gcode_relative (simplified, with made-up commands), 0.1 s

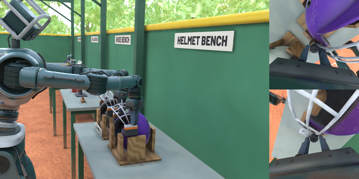R 592 -98 234, 3 1 -100, 72 70 3, 33. L 588 130 238, 2 1 -100, -81 -59 -2, 33. Base. Camera 148 -1361 640, 32 93 -18, 95 -32 3

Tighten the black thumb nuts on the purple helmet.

T2 G91 G1 X0.0 Y0.0 Z0.0 A0.1 B0.1 C0.0 S33.2
